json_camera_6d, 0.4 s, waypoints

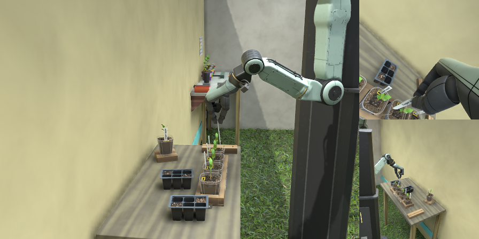R 148 0 1325, 8 87 49, -95 -8 29, 0, tips 20 48 149, 22 65 151, 8 53 85, -14 49 76. Base. Camera 633, -3 -96 -27
{"arm": {"position": [0.148, 0.000, 1.325], "rotation": [-0.289, 0.488, -0.823, -0.954, -0.077, 0.289], "gripper": 0.000, "thumb": [0.020, 0.048, 0.149], "index": [0.022, 0.065, 0.151], "middle": [0.008, 0.053, 0.085], "ring": [-0.014, 0.049, 0.076]}, "base": [0.000, 0.000, 0.000]}

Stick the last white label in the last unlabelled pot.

{"arm": {"position": [0.086, 0.020, 1.235], "rotation": [-0.297, 0.481, -0.825, -0.952, -0.077, 0.298], "gripper": 0.000, "thumb": [0.019, 0.051, 0.148], "index": [0.023, 0.061, 0.150], "middle": [0.008, 0.053, 0.085], "ring": [-0.014, 0.050, 0.076]}, "base": [0.000, 0.000, 0.000]}
